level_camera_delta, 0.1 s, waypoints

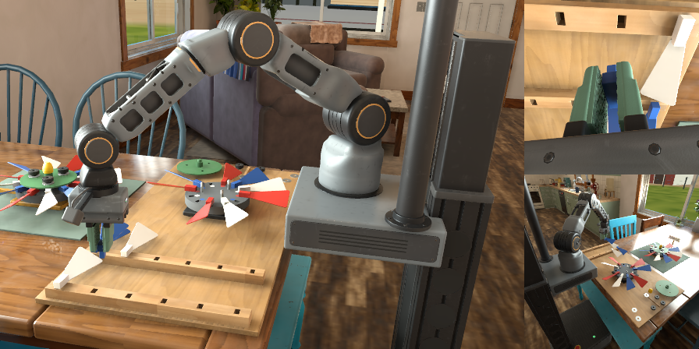R -283 464 847, -1 100 -4, -100 -1 -5, 13. Base. Camera 1353, 1 35 94, 100 -4 0

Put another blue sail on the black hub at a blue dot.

R536500560502429501487 B500500500
